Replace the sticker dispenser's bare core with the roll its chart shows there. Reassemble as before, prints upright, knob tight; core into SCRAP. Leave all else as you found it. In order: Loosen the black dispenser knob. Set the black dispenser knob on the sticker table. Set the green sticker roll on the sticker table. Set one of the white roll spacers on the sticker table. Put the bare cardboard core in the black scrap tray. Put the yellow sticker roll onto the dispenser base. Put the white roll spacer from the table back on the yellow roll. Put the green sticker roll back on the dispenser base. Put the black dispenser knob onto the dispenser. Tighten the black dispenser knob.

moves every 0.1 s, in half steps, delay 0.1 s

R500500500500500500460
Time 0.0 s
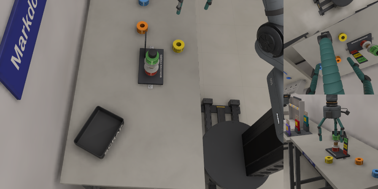C564 R560721462496600502526503403128e586611421

R496500495500502500460
R490498486500506500460
R477496466498514499460
R462494448498522499460
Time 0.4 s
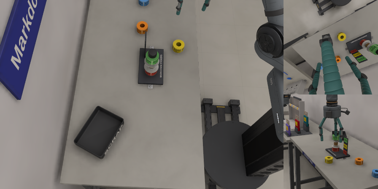C564 R558721460496600502522503403111e585611420

R451492431498528499460
R443490421498532499460
R439490416498534499464
R439490416497534498500
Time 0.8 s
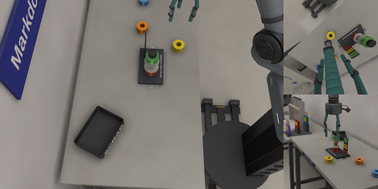C564 R546719443497600502497502400070e576607406

R439492416497534498500
R439492416498534499500
R439492416498536499500
R441494415498536499500
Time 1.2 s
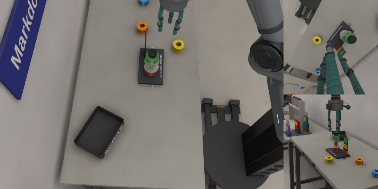C564 R534717427498600501475501403053e570607396

R443498421497532498500
R450502430498530499500
R462506448498522499500
R477510466498514499500
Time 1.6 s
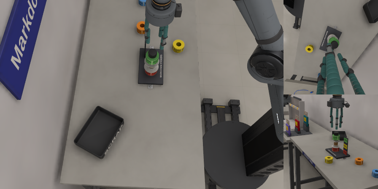C564 R522717409500600501451501413053e561608383

R488510485
R496504495499502502500
hold
R502500501
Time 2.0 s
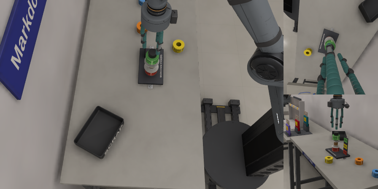C564 R520719407500600500448500414053e560609382

hold
hold
R500508500500498500500
R500520500500496500500
R498536499500492500500
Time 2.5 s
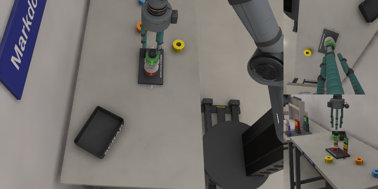C564 R521720407500600500450500414053e559610383

R497544501500490500500
R500538500500492500500
R500526500502494501472
R501512498
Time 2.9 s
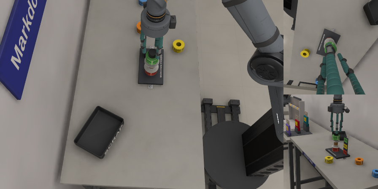C564 R520728407500600500455500411053e556614385

R501504498
hold
hold
hold
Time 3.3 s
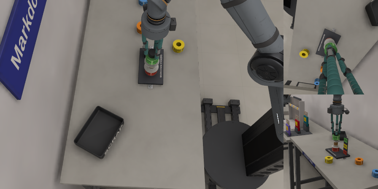C564 R520729407500600500456500410035e556614385

hold
hold
hold
R499500502500454500500
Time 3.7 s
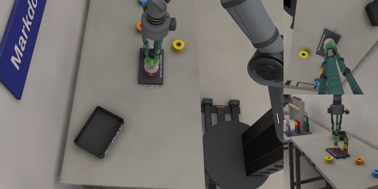C564 R520729407500600500456500410034e556614385

R499500502500408500500
R499500502500388500500
R500500500500388500500
R500500500500388500500
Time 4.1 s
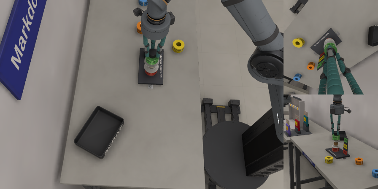C564 R520729407500600500519500402034e556613386

R500500500500388500500
R500500500500390500500
R499500502500390500500
R499500502500388500500
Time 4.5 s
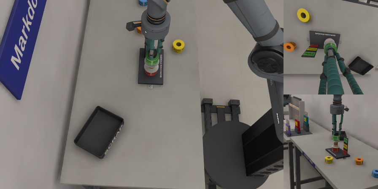C564 R520729407500600500580500439034e556613388

R500500500500388500500
R500500500502388501500
R499500502502390501500
R499500502500390500500
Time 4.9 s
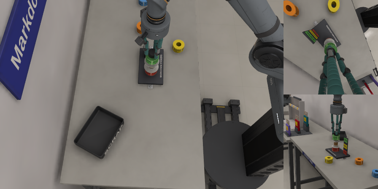C564 R520729407500600500598500519033e557613389

R499500502502388501500
R499500502502388501500
R499500502502390501500
R499500502502390501500
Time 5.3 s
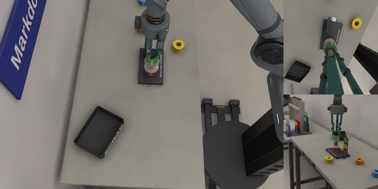C564 R520729407500600500543500590033e558613391

R499500502502390501500
R499500502502388501500
R499500502502388501500
R499500502501388503500
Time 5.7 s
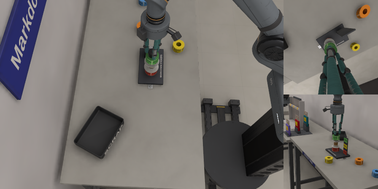C564 R520729407501600500472500596033e558613392

R499500502499390502500
R499500502499390502500
R499500502499388502500
R499500502499388502500
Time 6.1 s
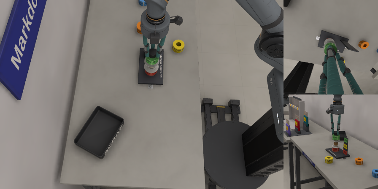C564 R520729407501600500406501534033e560614393

R499500502499390502500
R499500502499388502500
R499500502500396500510
R499500502500436500500
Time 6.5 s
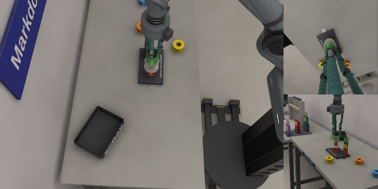C564 R520729407500600500407500462033e561614394

R499500502499476502500
hold
hold
hold
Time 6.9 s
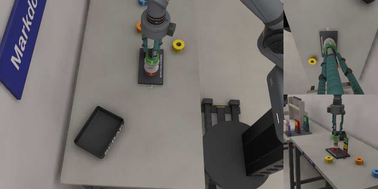C564 R520729407500600500422500437044e561614395

R500500500500548500500
R500500500500594500500e500502500
R499500497498610499500
R501502498498610499500
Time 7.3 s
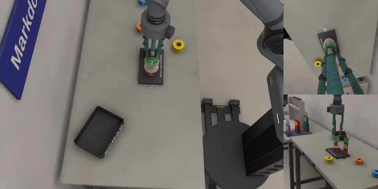C564 R520729407500600500403500477044e561615394

R500502500500612500500
R500502500500612500500
R500500500500612500500
R500500500500612500500
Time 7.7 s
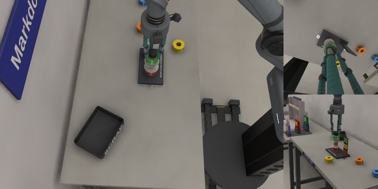C564 R520729407500600500412500548044e560614394

R500500500500610500500
R500502500500610500500
R500502500500610500500
R500500500500612500500
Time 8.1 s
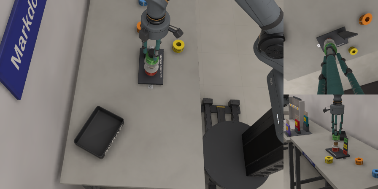C564 R520729407500600500487500599044e558614392

R501500498500612500500
R501500498500610500500
R500500500500610500500
R499502502500610500500
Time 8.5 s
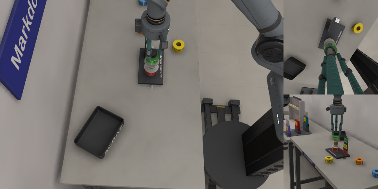C564 R520730407500600500556500583044e558613391

R500502500500612500500
R500500500500612500500
R500500500500610500500
R500502500500610500500
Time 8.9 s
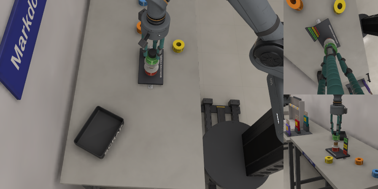C564 R520730407500600499600500503044e557613389

R500502500501610498500
R498500499501610498500
R498500499500610500500
R501500498500612500500
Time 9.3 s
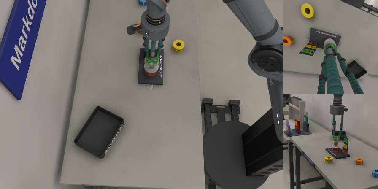C564 R520730407500600500577500436044e556614388

R502502501500612500500e499500494
R500502500501612498500
R500502500501610498500
R499500497500602500483
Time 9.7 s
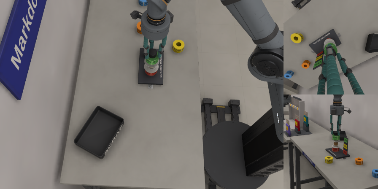C564 R520730407500600499504499400044e555614386

R501500498502562501500
R500500500500512500500
R500500500500454500500
R500500500500410500500
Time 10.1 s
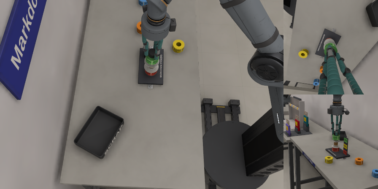C564 R520730407500600500463500407034e555614385

R500500500501392498500
R498500499500390500492
R498500499500388500500
R498500499500388500500
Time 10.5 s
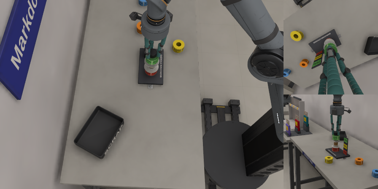C564 R520730407500600500540500408034e555614387

R498500499500390500500
R498500499500390500500
R498500499500390500500
R498500499500388500500
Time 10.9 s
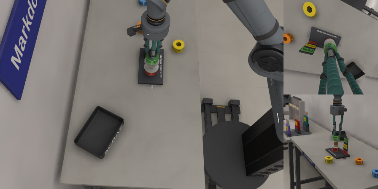C564 R520730407500600500595500468033e556613389

R498500499500388500500e509500513
R498500499502390501500
R498500499500390500500
R498500499500390500500
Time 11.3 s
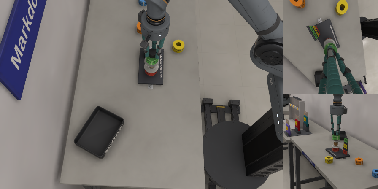C564 R520730407500600500592500540033e557614391

R498500499502388501500
R498500499500388500500
R498500499500390500500
R498500499500390500500
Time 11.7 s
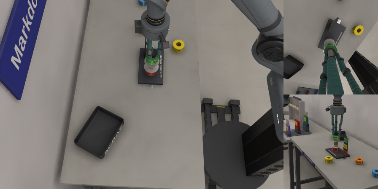C564 R520730407501600500532500595033e558614392

R498500499500390500500
R498500499499390502500
R498500499499388502500
R498500499500388500500
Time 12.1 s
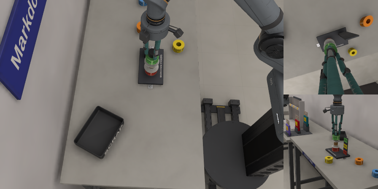C564 R520730407500600500443500582033e559614393

R498500499500390500500
R498500499499390502500
R498500499500390500500
R498500499500390500500
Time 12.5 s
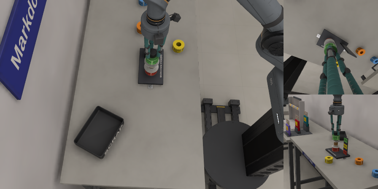C564 R520730407500600500403500523033e560615394

R498500499500390500500
R498500499500396500510
R498500499500434500500
hold
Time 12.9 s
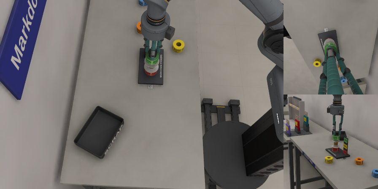C564 R520730407500600500420500440039e561615395

hold
hold
hold
hold
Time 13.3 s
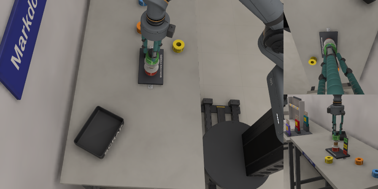C564 R520730407500600500422500437044e561615395

R500500500500546500500
R500500500500592500500
R500500500500610500500
R500500500500612500500
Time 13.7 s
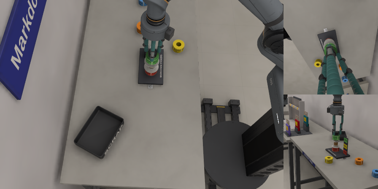C564 R520730407500600500403500476044e560615394

R500498500500612500500
R500500500500610500500
R500500500500610500500
R500500500500612500500
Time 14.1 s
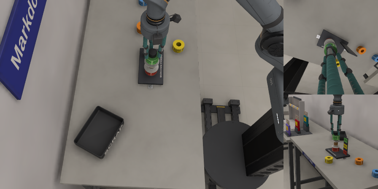C564 R520730407500600500412500547044e559614393

R500500500500612500500
R500500500500612500500
R500500500500610500500
R501500498500610500500
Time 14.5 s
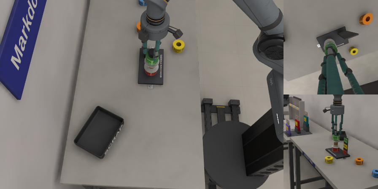C564 R520730407500600500477500597044e558614392

R501500498500612500500
R500500500500612500500
R499500502502610501500
R500500500502610501500
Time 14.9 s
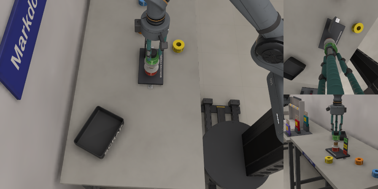C564 R520730407500600500565500576044e557613390

R500500500500610500500e500498500
R500500500500610500500
R501500503500610500500
R500500500500612500500
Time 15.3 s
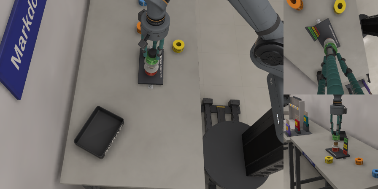C564 R520730407500600500600500504044e556613390

R499500497500612500500
R501500498500610500500
R502500501500610500500
R499500502500610500500
